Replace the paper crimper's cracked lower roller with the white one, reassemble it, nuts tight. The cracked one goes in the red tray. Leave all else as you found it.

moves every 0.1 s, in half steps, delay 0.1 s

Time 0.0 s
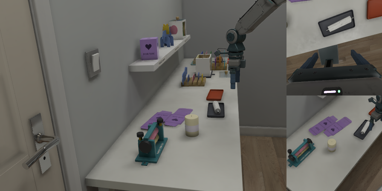C517 R603594580501600500546500589110e645484522

hold
B505500500
B518500500
B534500500
B547500500
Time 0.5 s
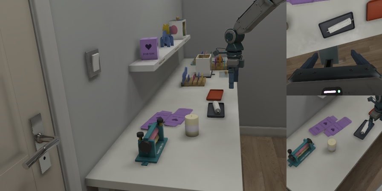C517 R600593582500600500546500589110e643484523

B550500500
B544500500
B530500500
hold
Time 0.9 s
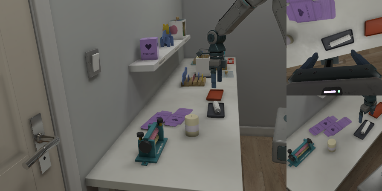C517 R582594591501600499546500589110e626484532

hold
hold
hold
hold
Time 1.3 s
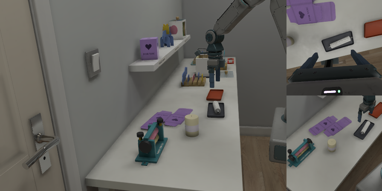C517 R581593592500600500546500589110e623484533

hold
R501500498500502500460
R492500493500508500460
R481500482500516500460
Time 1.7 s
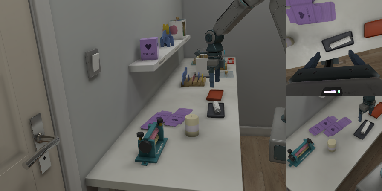C517 R581594592501600500547500588080e623484533

R461498466500530500471
R444500449500546500500
R428500435500560500500
R420500428499568502500
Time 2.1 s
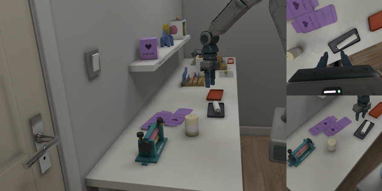C517 R572594584501600500568500574041e621484531

R415498424499572502500
R416500422499572502500
R414500421500572500500
R416500422500574500500
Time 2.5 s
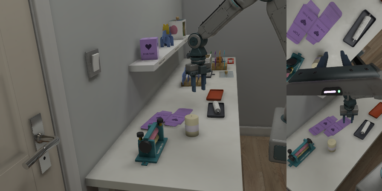C517 R555593568500600500595500532041e615485525

R415498424499574502500
R416498422499574502500
R416500422497574501500
R415500424499572502500
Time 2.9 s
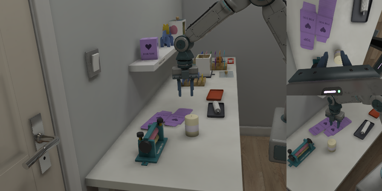C517 R537593552500600500598500480041e606489518

R415500424500572500500
R416500422500574500500
R416500422499574502500
R417500424499572502500
